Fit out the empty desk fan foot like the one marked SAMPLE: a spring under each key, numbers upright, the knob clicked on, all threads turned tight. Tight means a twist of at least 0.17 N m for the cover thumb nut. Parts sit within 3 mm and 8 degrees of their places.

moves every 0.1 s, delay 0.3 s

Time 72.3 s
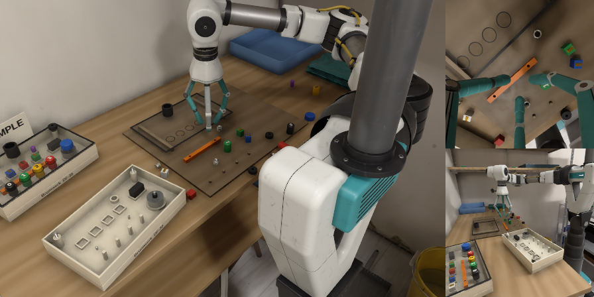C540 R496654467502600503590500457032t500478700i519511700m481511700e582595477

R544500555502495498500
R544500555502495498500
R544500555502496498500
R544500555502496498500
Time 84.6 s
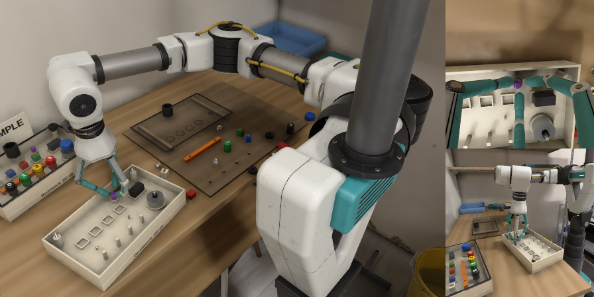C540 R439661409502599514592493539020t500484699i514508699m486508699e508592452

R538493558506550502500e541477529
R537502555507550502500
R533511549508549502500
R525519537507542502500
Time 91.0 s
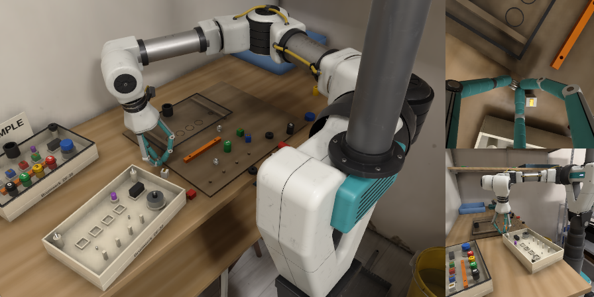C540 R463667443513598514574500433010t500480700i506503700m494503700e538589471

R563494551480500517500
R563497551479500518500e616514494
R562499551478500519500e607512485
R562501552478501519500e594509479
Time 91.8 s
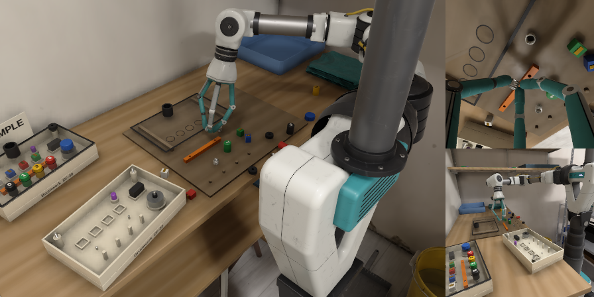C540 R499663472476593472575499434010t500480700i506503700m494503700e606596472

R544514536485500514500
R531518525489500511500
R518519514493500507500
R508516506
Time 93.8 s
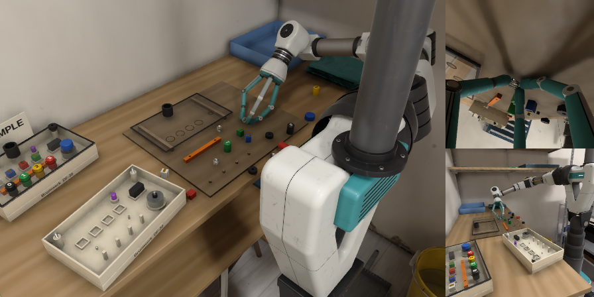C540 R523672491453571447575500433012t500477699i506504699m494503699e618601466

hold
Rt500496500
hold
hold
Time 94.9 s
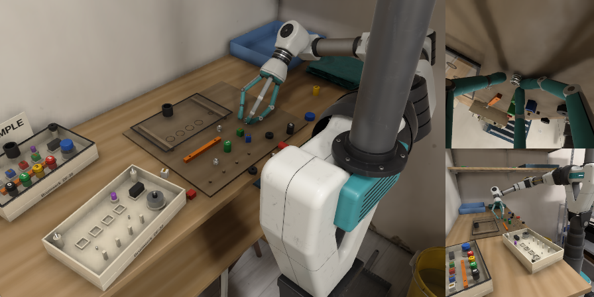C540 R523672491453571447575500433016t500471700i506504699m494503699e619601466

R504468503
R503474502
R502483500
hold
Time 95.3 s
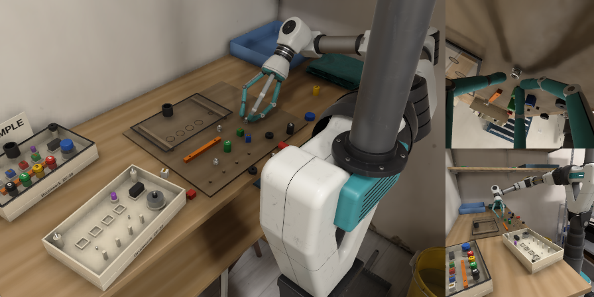C540 R524666491453571447574500433016t500471700i506504699m494503699e620599465

hold
hold
hold
R498495497509498494500t500509500i512507500m488507500
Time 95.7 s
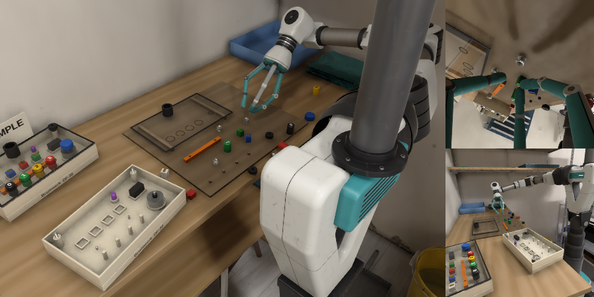C540 R525661492453571447574500433016t500471700i506504699m494503699e621598465

R495491496518496488500
R490487495528493481500
R487487495534492477500
R485492496536491475500
R485497497535491475500e468489515
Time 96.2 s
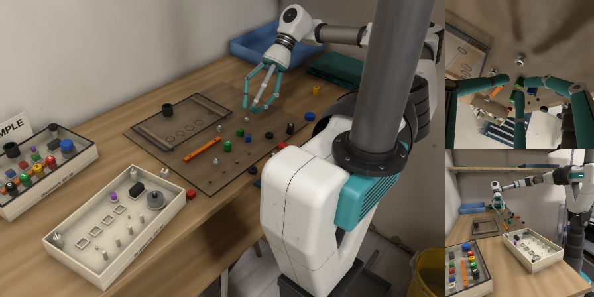C540 R525661492460579454576501435026t500479700i516510699m484509699e620596465

R488503497529492478500
R491507498522494483500
R496507498514497490500
hold
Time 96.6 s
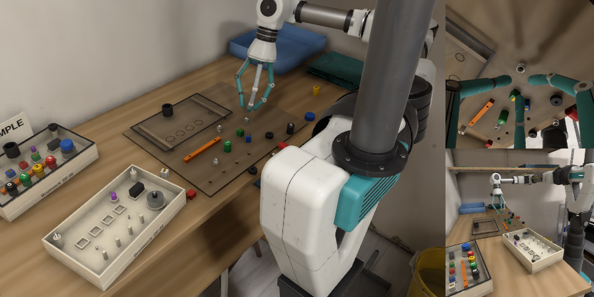C540 R522660493488598485583502444029t500479700i518511699m482510699e612592470

hold
hold
hold
R499505498
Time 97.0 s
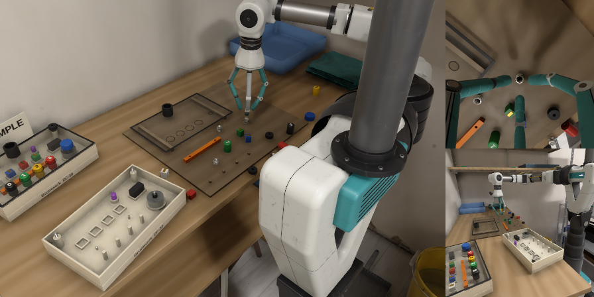C540 R521663494500600500585500447029t500479700i518511699m482510699e608592471

R499511497
R499518497
R499520498
R499519498
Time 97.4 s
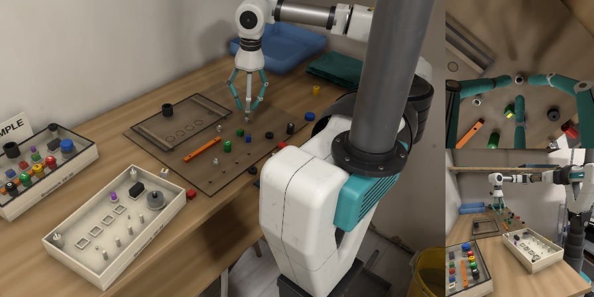C540 R521664494500600500585500447029t500479700i518511699m482510699e608592471

R500515498
R500509498
R500504498500500500500
hold
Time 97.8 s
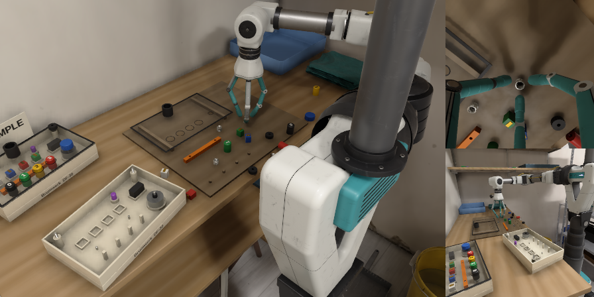C540 R521671493500600500585500447029t500479700i518511699m482510699e607594471

hold
hold
Rt500503500i498498500m502499500
Rt500505500i496497500m504498500
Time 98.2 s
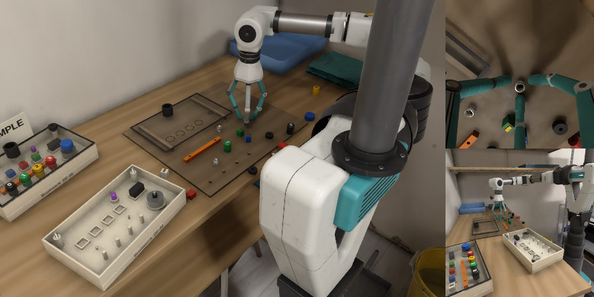C540 R521672493500600500585500447029t500479700i518511699m482510699e607595471

R500498499t500505500
Rt500505500i496498500m504498500
Rt500505500i496498500m504497500
Rt500505500i496498500m504497500
Rt500505500i496498500m504497500
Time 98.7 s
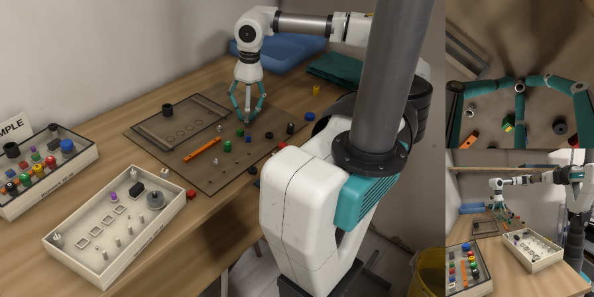C540 R521672493500600500585500447018t500485700i514508699m486508699e607595471

Rt500502499i498499499m502499499
Rt500505498i493496497m507496497
Rm508495497
R500497498t500505498
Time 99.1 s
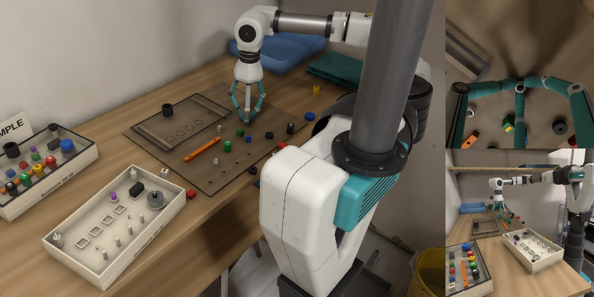C540 R521672493500600500585500447012t500489700i511507700m488507700e607595471

R499489496
R496481491m507496497
R488477478
R478478463
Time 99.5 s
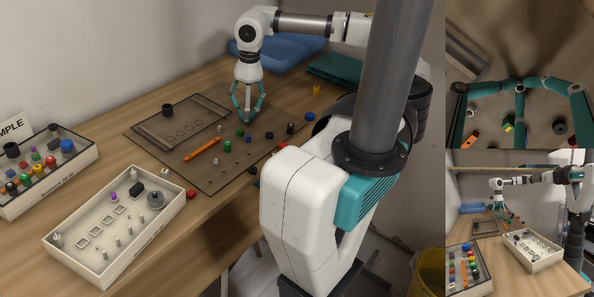C540 R521671493500600500585500447011t500490699i511506699m489506700e607594471

R470482450
R466485442e470499508
R464488438e465498509
R463489436e461497509
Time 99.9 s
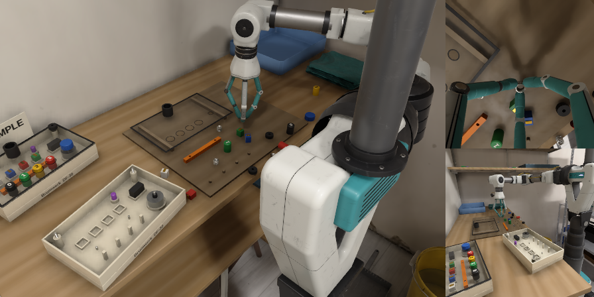C540 R515665484500600500585500447011t500490699i511506699m489507699e604594473

R463491435
R463491436
R464491435
R463492436
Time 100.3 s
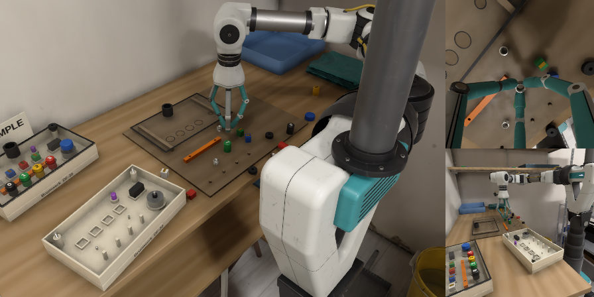C540 R503661465500600501585500447011t500490699i511506699m489507699e591593476

R463492435
R463493436
R463493435
R463494435e436498489
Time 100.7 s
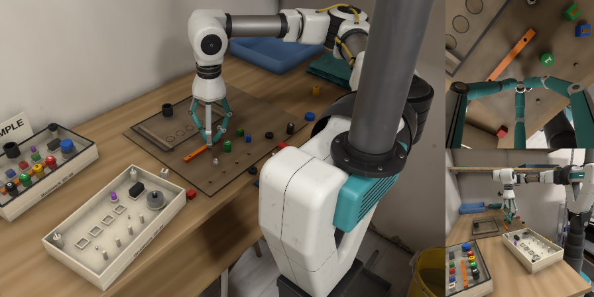C540 R491659445500600500585500447011t500490699i511506699m489507699e573593478

R462494435i493498498
R463495436
R463495436
R463496436
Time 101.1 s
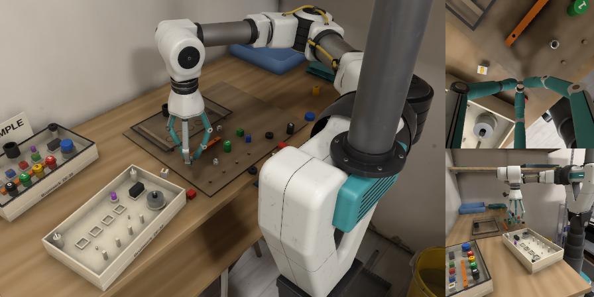C540 R479657425500600500585500447011t500490699i511506699m489507699e551593475

R463496435
R463497435
R463497435
R463498436
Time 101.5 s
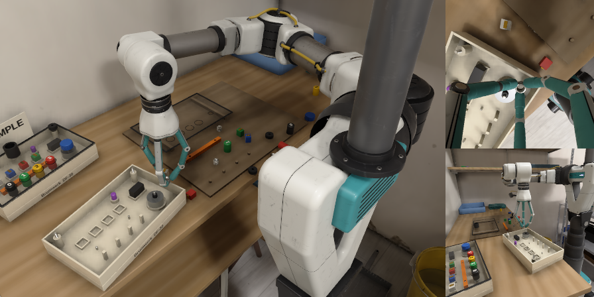C540 R466656406500600500585500447011t500490699i510507699m489507699e529592467

R463499436
R464500437
R466502441
R470504448
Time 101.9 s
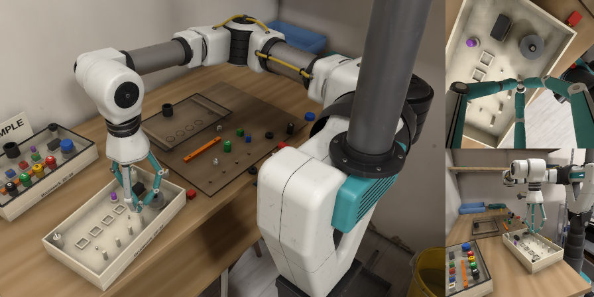C540 R454656386501600500585500447011t500490699i510507699m489507699e510592453

R478509461
R485513473
R493512486
R497507493t500504499i494496498
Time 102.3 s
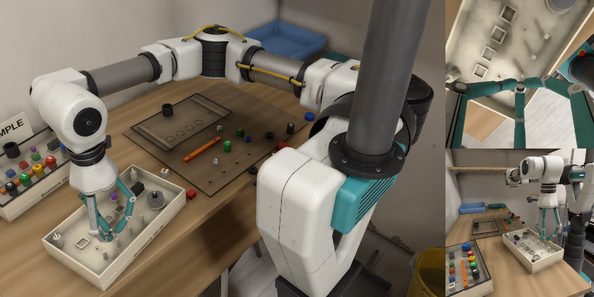C540 R443657369501600500585500447011t500490699i510507699m489507699e496592439

hold
hold
R500499499501500500500
hold
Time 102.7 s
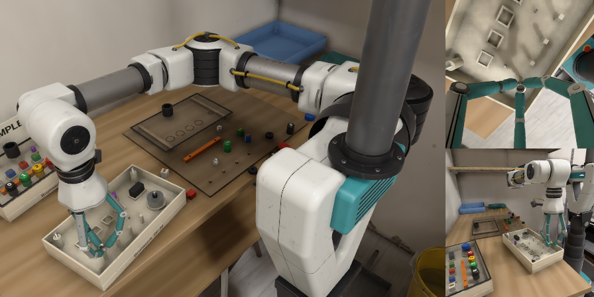C540 R441660365500600500585500447011t500490699i511506699m489507699e494594436

hold
R501500499500500500500
hold
R500500500
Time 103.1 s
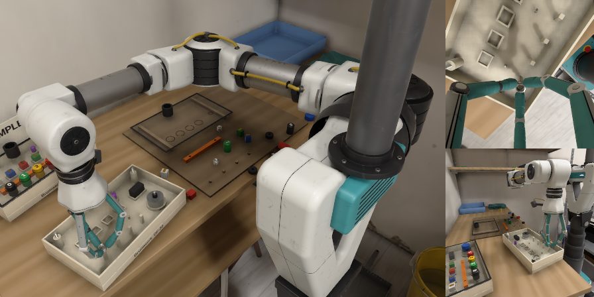C540 R441660365500600501585500447011t500489699i511506699m489507699e494593436

R500501500
R500502500
R500505499
R500507499
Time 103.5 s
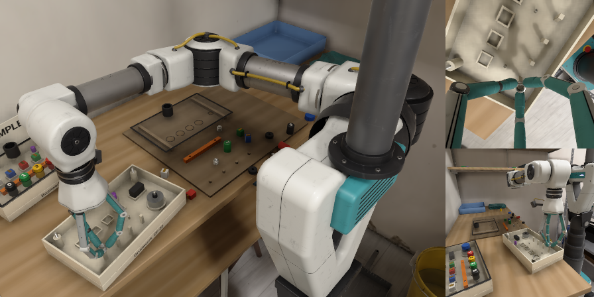C540 R441661366500600500585500447011t500489699i511506699m489507699e494594436

R500510499
R500511499
R500511499
R500511499
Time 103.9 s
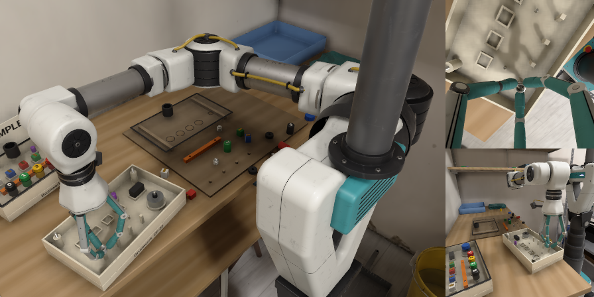C540 R441663366500600500585500447011t500489699i511506699m489507699e495595436

R500510499
R500510499
R500508499
hold
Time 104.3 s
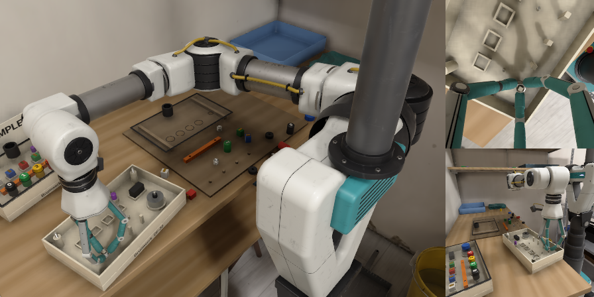C540 R441666366500600500585500447011t500489699i511506699m489507699e495597436

hold
hold
hold
hold
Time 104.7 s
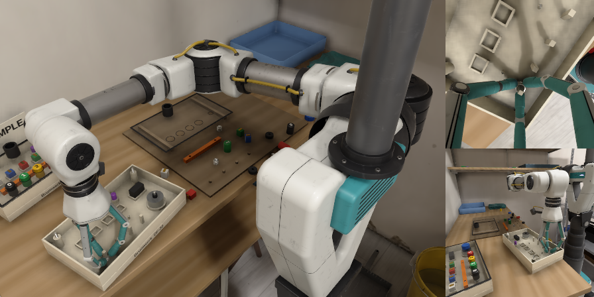C540 R441669366500600500585500447011t500489699i511506699m489506699e495598436

R501500499
Ri493498498
R501501499
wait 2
Rt500502500i497499499m504498499
Rt500499500i500499500m500500501
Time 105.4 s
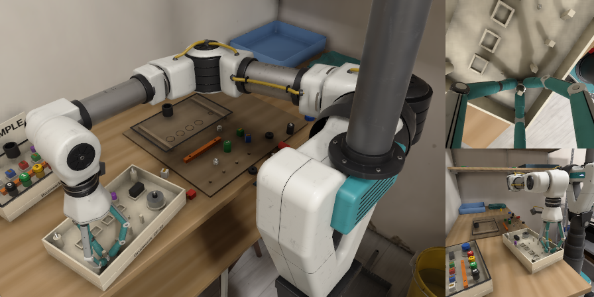C540 R441669366500600500585500447011t500489699i510506699m489506699e495598437

Ri501500500m499501500
Rt500498500i502501500m499501500
Rt500498500i502502500m498501499
Rt500497500i502502500m498501500
Rt500494500i504502500m496502500
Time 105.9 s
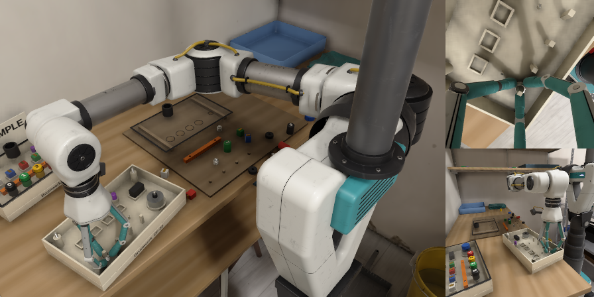C540 R441669366500600500585500447015t500488699i512507699m487508700e495598437

hold
hold
Rt500499500
R500493499
R500483499
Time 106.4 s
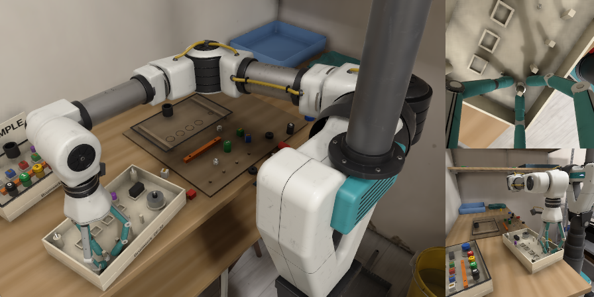C540 R441669366500600500585500447025t500481700i516509699m483510699e495598436

R505472505
R512465516
R522465530
R530470543
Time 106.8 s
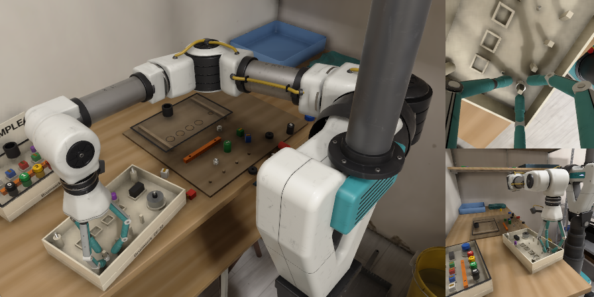C540 R441665366500600500585500447026t500481700i516509699m483510699e495596437

R536477551
R539484556
R541489557500501499500
R541493557
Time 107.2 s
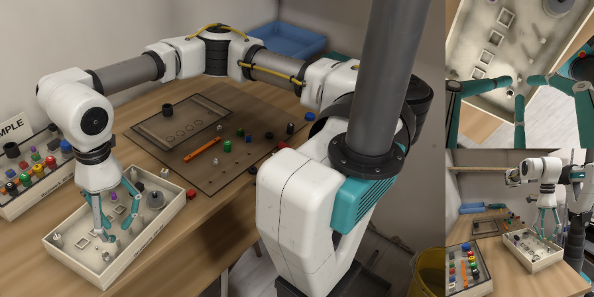C540 R450655378499600500585501447026t500481700i516509699m483510699e504591448

R541496558
R541499558
R541501558
R541502557500501499500
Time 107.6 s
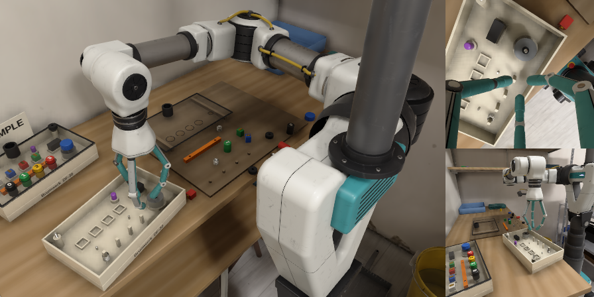C540 R463653396500600500584500446026t500481700i516509699m483510699e521591462

R541504557
R541505557
R541507557
R540509556
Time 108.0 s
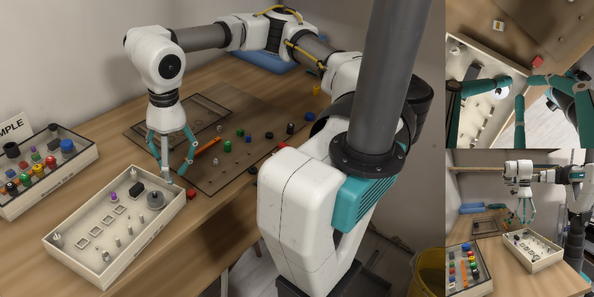C540 R476653415500600500584500446026t500481700i516509699m483510699e543592473

R538511553
R534512548e563502505
R528515539500501500500
R520518528
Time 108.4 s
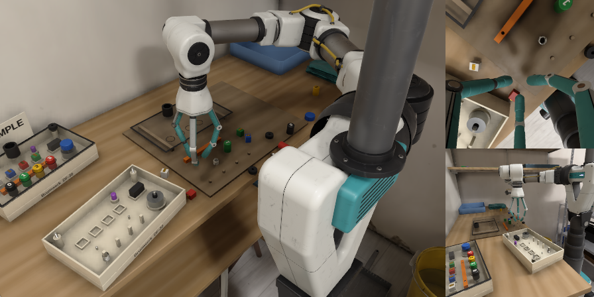C540 R490656433500600499584500446026t500481700i516509699m483510699e566594477

R512516516
R506510507
R502504501501500500500
R500501499
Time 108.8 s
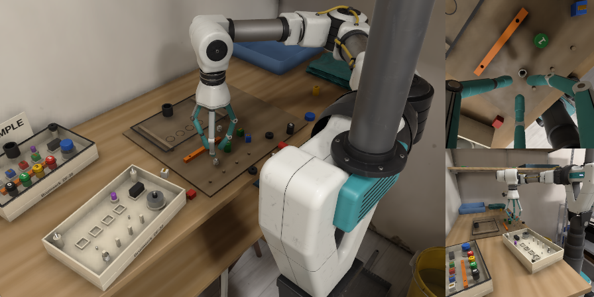C540 R498662444500600499583499445026t500481700i516509699m483510699e580595477

hold
hold
hold
hold
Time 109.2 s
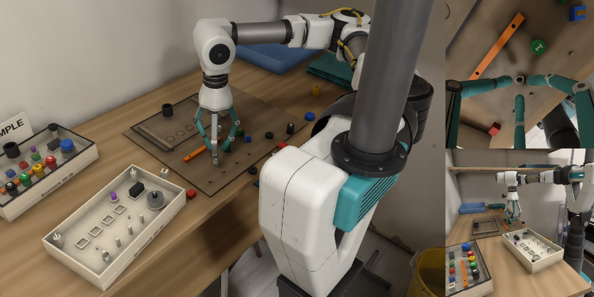C540 R498663445500600500583500445026t500481700i516509699m483510699e580595477

R500498498
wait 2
R500503498
R500509497
R500517497
R500520498
R500519498
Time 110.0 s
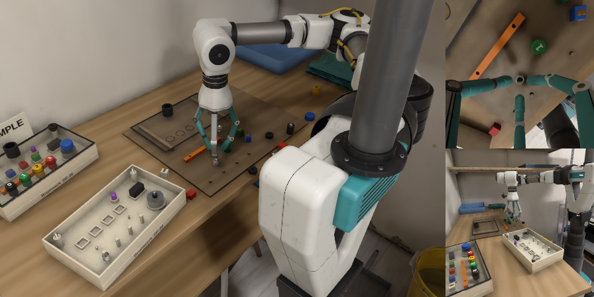C540 R498664445500600500583500445026t500481700i516509699m483510699e580596477

R500515499
R500509498
R500504499
hold
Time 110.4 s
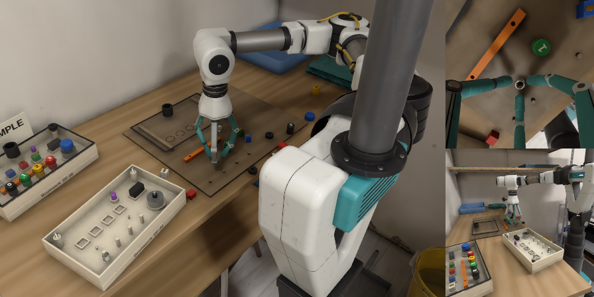C540 R498670445500600500583500445026t500481700i516509699m483510699e580598477

hold
hold
Rt500503500i498499500m502499500
Rt500505500i496498500m504498500
